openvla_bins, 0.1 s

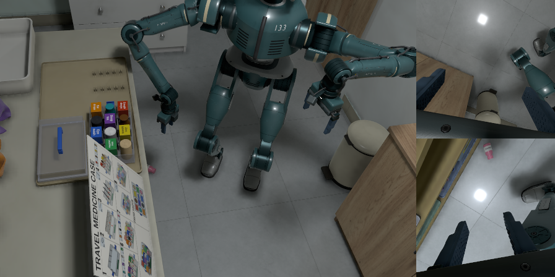R -190 -54 1912, -12 61 78, 51 -64 57, 50. L 365 -70 1376, -9 63 77, -44 -72 54, 110. Base. Camera 2008, 9 -63 -77

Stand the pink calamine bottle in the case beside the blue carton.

119 127 144 132 120 131 116 128 128 128 128 128 128 255 128 128 128
